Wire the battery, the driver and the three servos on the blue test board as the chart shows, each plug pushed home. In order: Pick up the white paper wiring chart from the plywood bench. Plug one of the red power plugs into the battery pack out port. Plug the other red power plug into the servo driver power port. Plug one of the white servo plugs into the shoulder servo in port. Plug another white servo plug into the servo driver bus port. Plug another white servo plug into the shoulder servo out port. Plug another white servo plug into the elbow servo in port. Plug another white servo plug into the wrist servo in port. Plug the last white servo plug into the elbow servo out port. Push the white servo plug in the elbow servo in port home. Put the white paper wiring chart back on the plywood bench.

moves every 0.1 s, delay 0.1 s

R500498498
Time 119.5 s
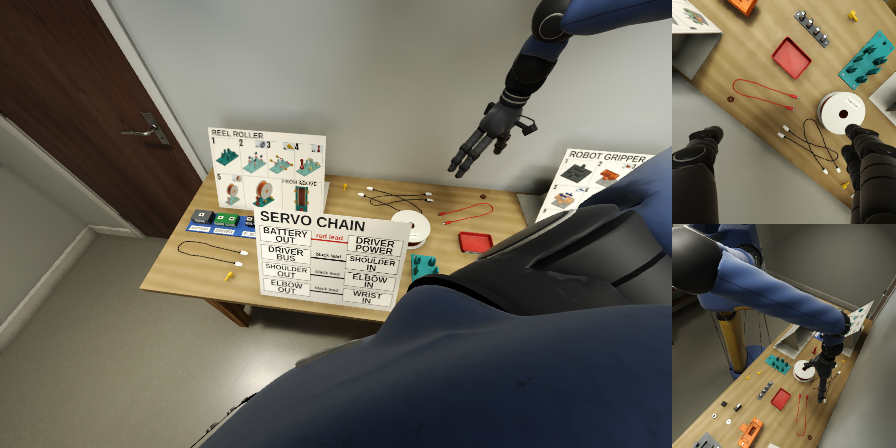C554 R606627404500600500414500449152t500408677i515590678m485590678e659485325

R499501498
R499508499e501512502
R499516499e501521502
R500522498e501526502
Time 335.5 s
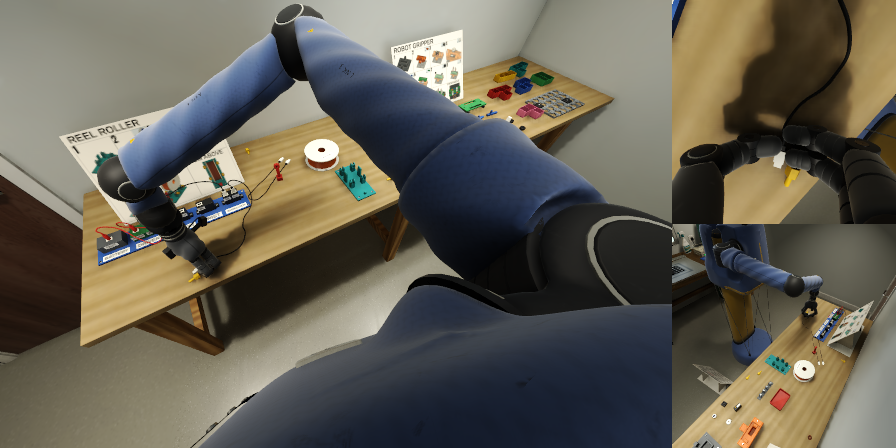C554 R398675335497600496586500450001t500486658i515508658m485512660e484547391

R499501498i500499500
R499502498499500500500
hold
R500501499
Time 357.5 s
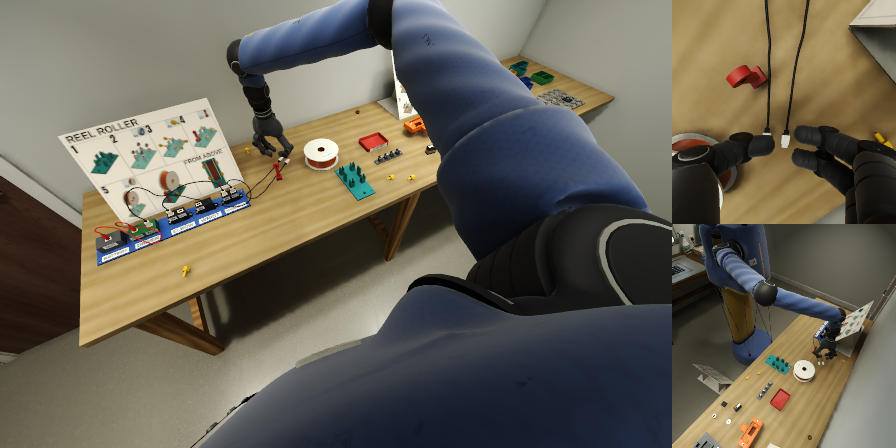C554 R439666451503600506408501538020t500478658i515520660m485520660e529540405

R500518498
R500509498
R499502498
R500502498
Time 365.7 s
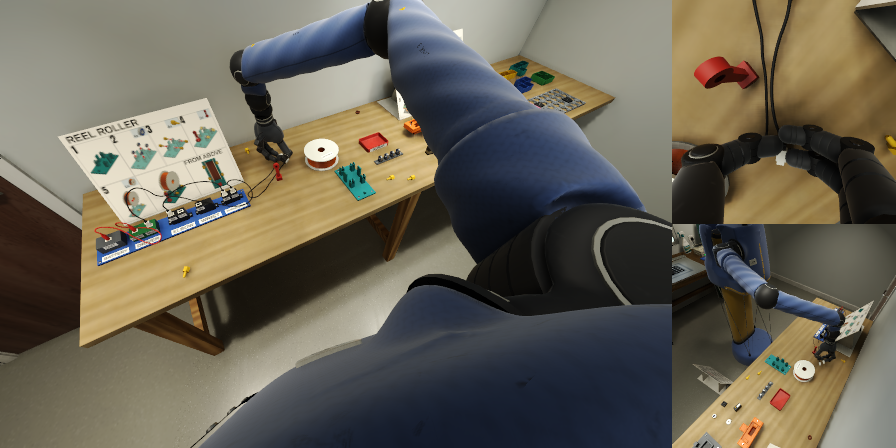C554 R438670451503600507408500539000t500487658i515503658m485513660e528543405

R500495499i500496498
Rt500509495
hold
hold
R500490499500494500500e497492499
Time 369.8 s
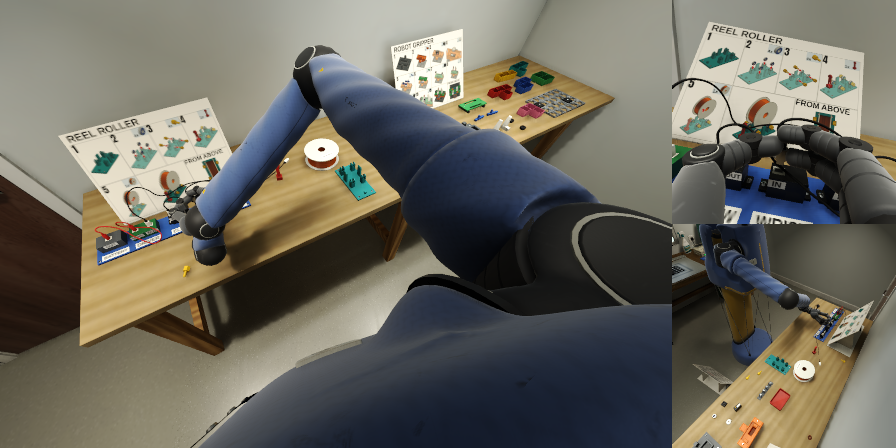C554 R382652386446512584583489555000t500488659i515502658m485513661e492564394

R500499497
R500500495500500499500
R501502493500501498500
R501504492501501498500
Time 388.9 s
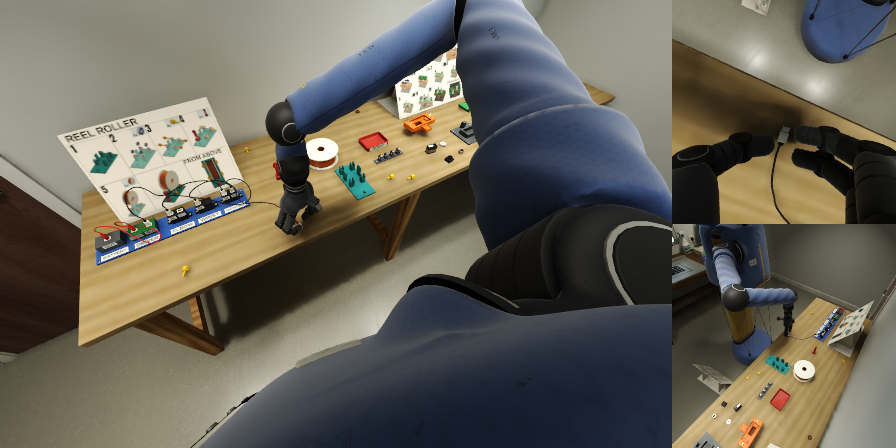C554 R470666371494600503441499420021t500477658i515521660m485520660e565536406

R498493500501455497500e496490499
R498493500500454497500e498490500
R497494500500454498500e495491499
R496495502500455498500e496491500
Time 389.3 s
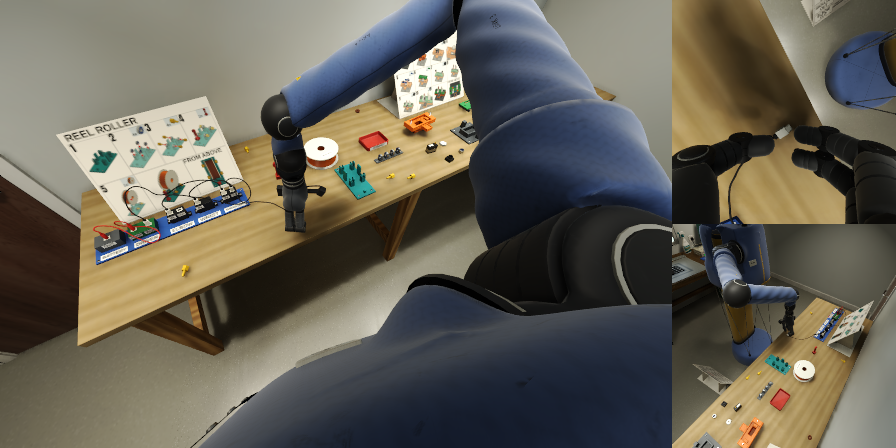C554 R469664371497600501504501400021t500477658i515521660m485520660e563531405

R497496502500455498500e493492499
R497495502499454498500e493492499
R496496502499454499500e494493499
R496496503499455499500e493492499
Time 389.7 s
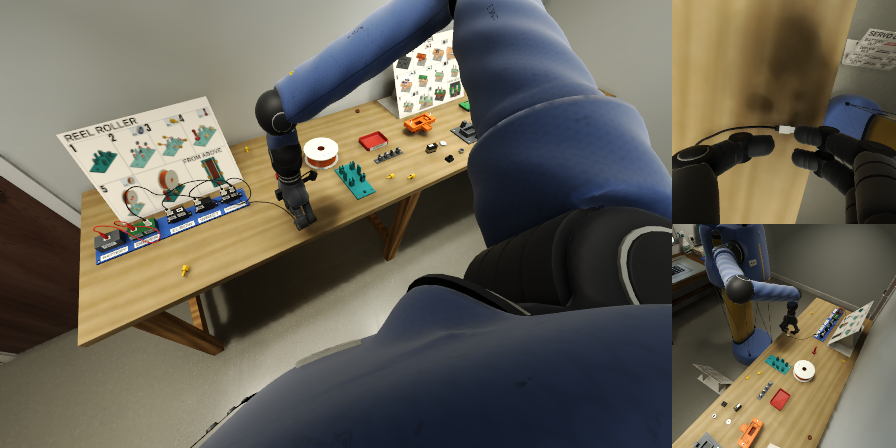C554 R468662372499600498567499425021t500477658i515521660m485520660e559526405

R497497503499455499500e492492499
R496497502498454500500
R495496503498454500500
R496497503498455500500e492492499
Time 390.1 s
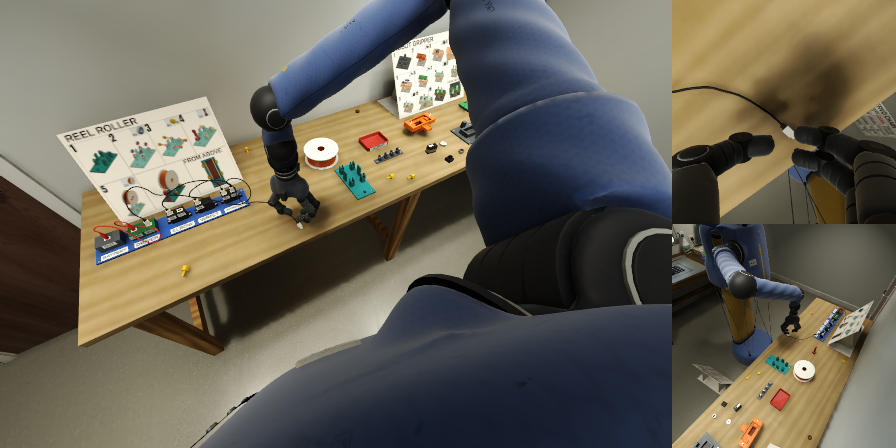C554 R466662374501600496599498485021t500477658i515521660m485520660e555522405

R496497503498455500500e489489498
R496498502498456501500e491491498
R497498502498467501500
R498498501498479500500
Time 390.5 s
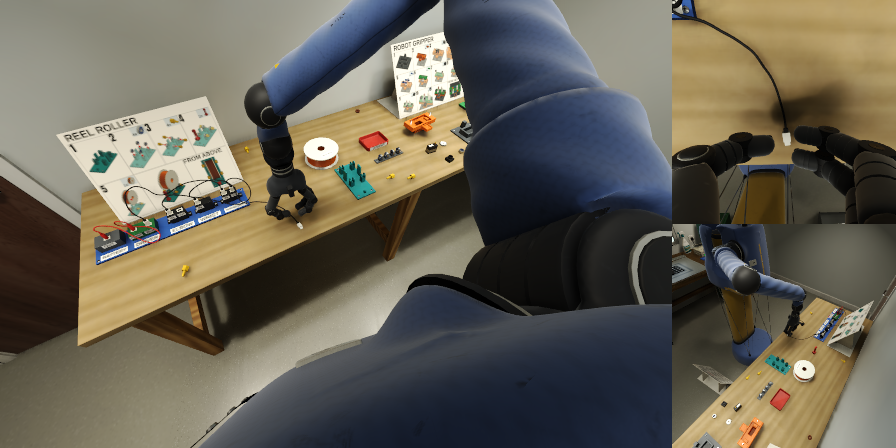C554 R465661376503600495588500548021t500477658i515521660m485520660e551517404

R499498500499489500500
R499499500500496500500
hold
hold
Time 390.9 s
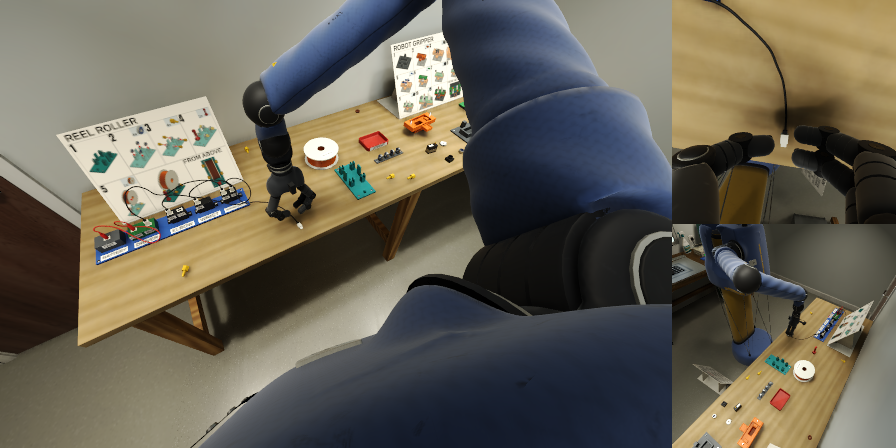C554 R464661376504600494580500561021t500477658i515521660m485520660e549516403

hold
R501511496500498500500e500514503
R502524495500497500500e504534507
R501528496e504536507
R500524498
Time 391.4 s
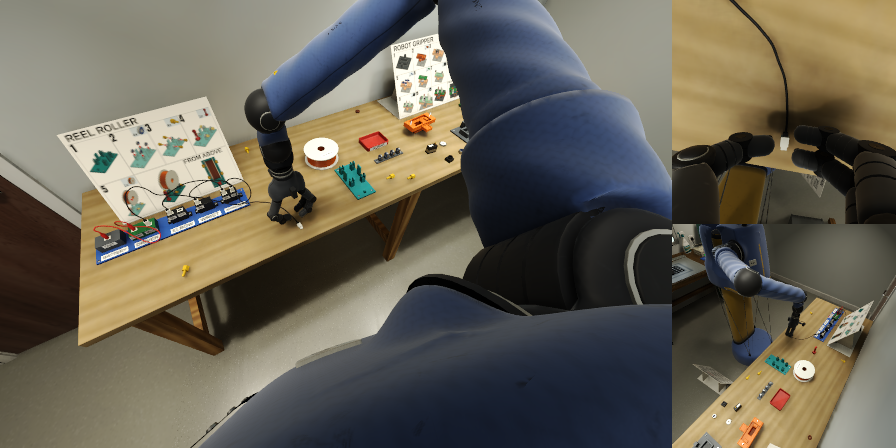C554 R465666376505600494578500562021t500477658i515521660m485520660e550523405

R499515498
R500508497
R500503498
hold
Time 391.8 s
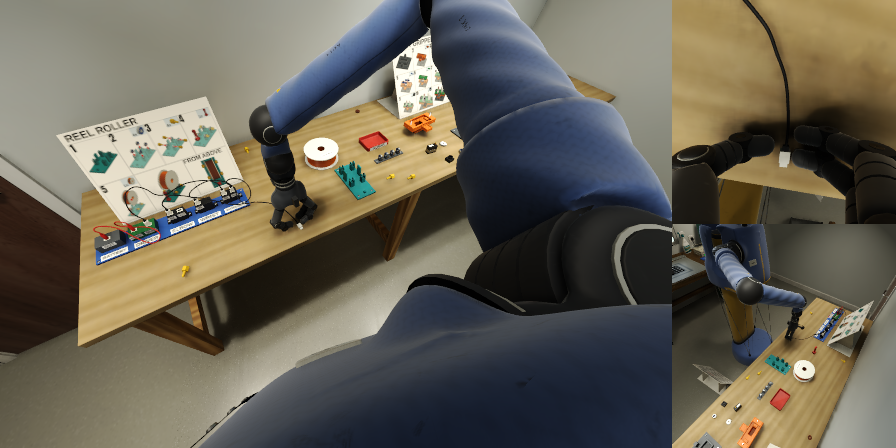C554 R465674375505600494578500563020t500477658i515520659m485520660e549530406

Ri500501502
Rt500501501
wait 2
R501500499i500501503
R502499499t500504500i500497502m500496500
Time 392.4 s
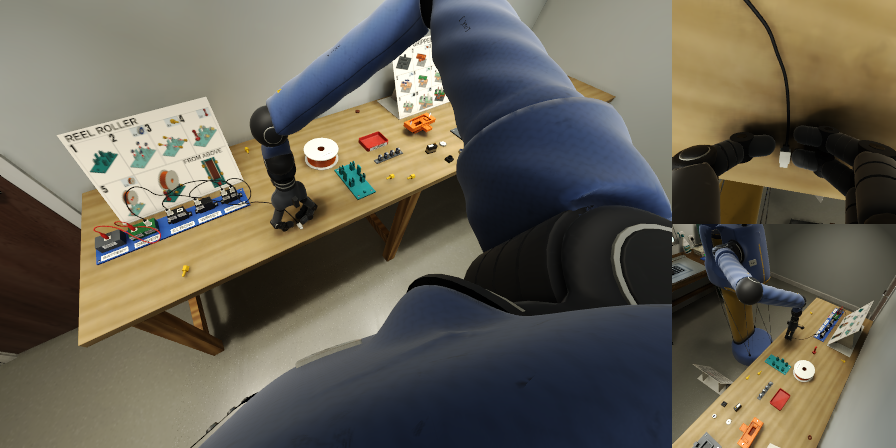C554 R465674375504600494578500563019t500478658i515520659m485520660e549530406

R502499499t500505500i500496501m500495500
Ri500496501m500495500
Rt500504500i500496501m500495500
Rt500503500i500496501m500495500
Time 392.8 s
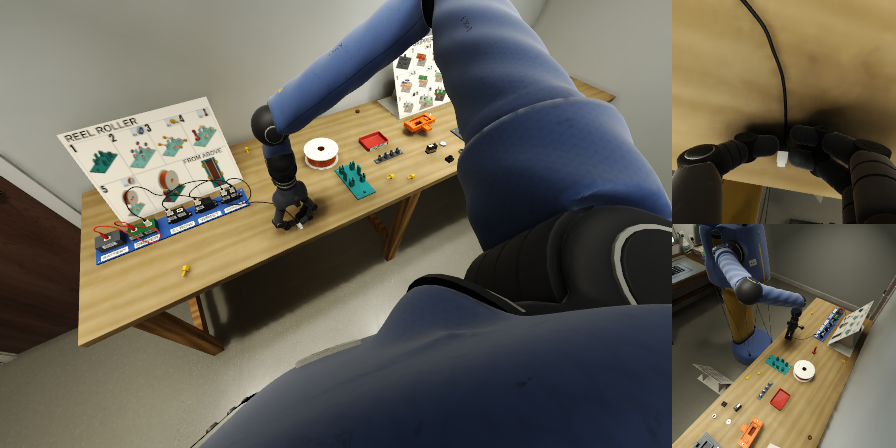C554 R466674376504600494578500563010t500483659i515516660m485516660e550530406

Rt500503500i500496501m500495500
Rt500504500i500495501m500495500
Rt500499500m500500499
Ri500495500m500501499
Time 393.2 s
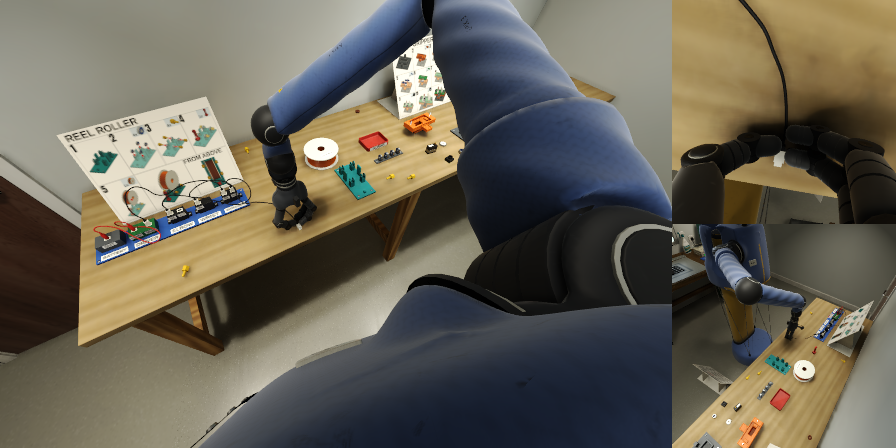C554 R466674376504600494578500563002t500486659i515510660m485512661e550530406

Rt500502498i500499499m500497498
Rt500504498i500499499m500495499
hold
hold
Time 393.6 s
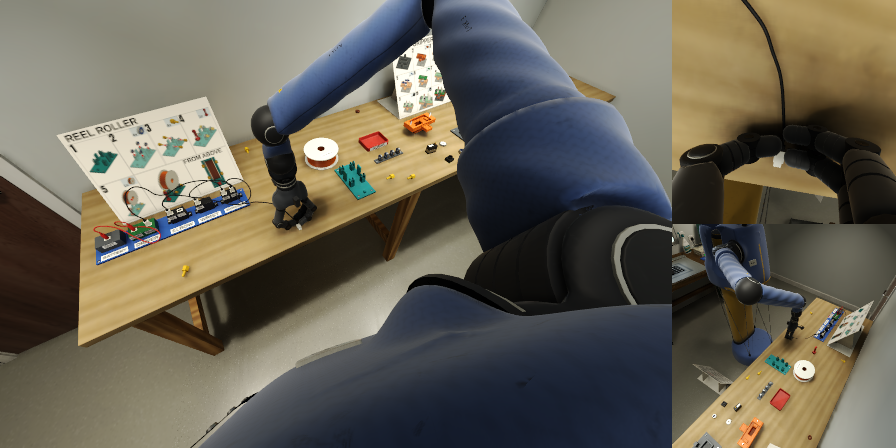C554 R466674375504600494578500563001t500486658i515508659m485511660e550530406

hold
hold
R500497499
R500493499
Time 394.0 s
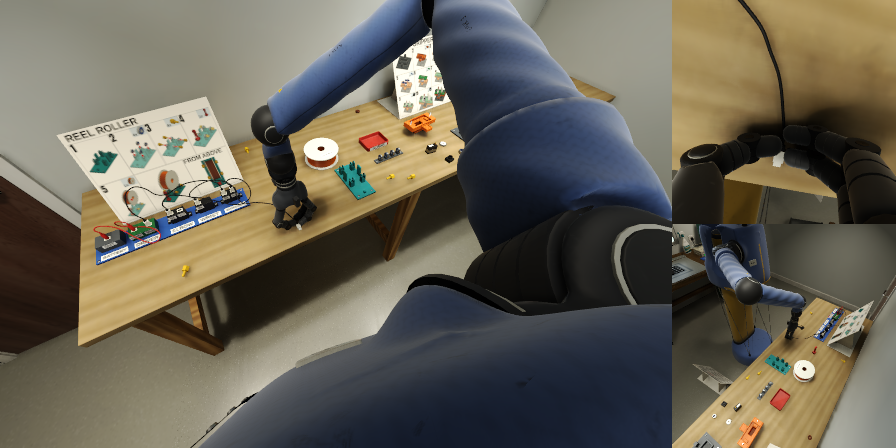C554 R466674375504600494578500563001t500486658i515508659m485511660e550530406

R500488498
R499485498
R499484499
R499488499
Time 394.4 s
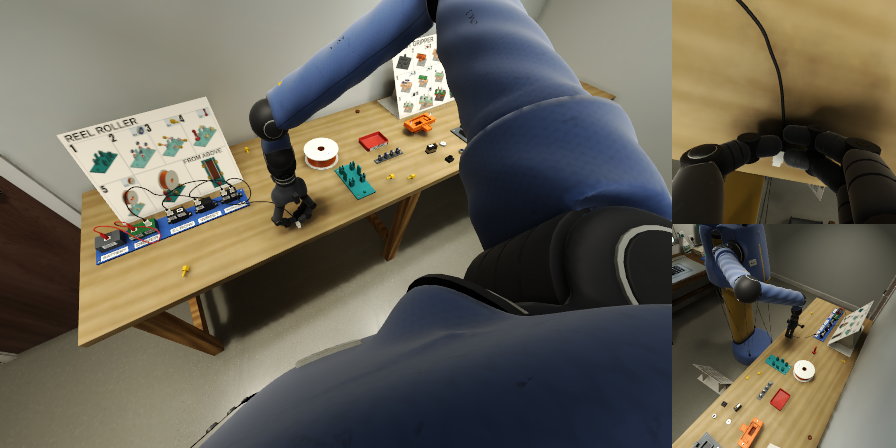C554 R466669375504600494578501563001t500486658i515508659m485511660e551527406

R500493499
R500496499
R500497499
hold
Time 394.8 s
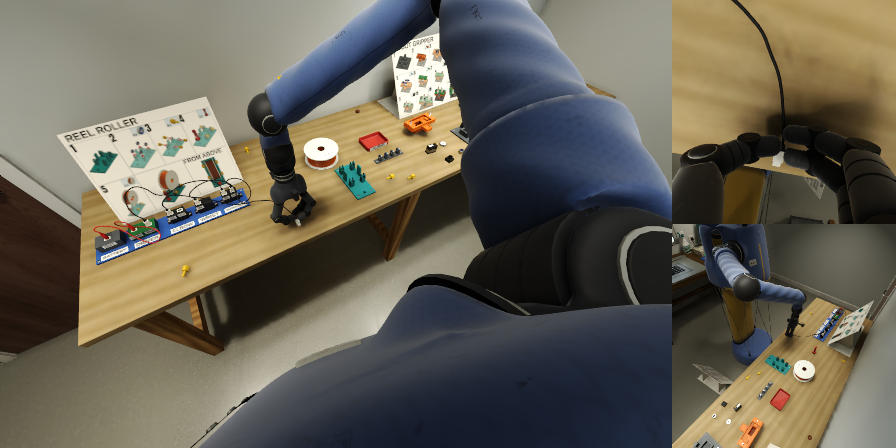C554 R466667375504600494578500563001t500486658i515508659m485511660e552526405

hold
R495487496502494501500
R489476491504487503500
R476469482507476506500e488477496
R464470474509467510500e485479496
